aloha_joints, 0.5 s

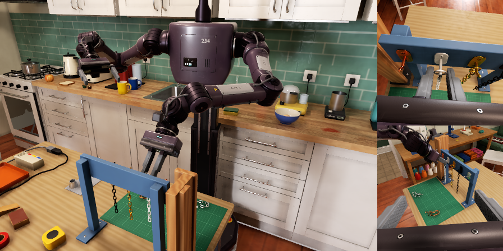R joints -36 56 61 127 -64 28 -117, 424 -304 1298, 60 70 -39, 77 -64 3, 110. L joints 65 18 -68 73 -41 -47 -84, 714 6 1121, 72 -15 -68, -19 -98 0, 20. Torso joints 904. Camera 1257 273 1540, -88 -25 -41, -27 96 1
[1.132, 0.317, -1.187, 1.272, -0.713, -0.812, -1.475, 0.18, -0.626, 0.980, 1.067, 2.225, -1.116, 0.481, -2.050, 1.00, 0.904]

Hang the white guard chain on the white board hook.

[1.142, 0.288, -1.209, 1.204, -0.670, -0.779, -1.506, 0.14, -0.626, 0.979, 1.068, 2.226, -1.117, 0.481, -2.050, 1.00, 0.904]
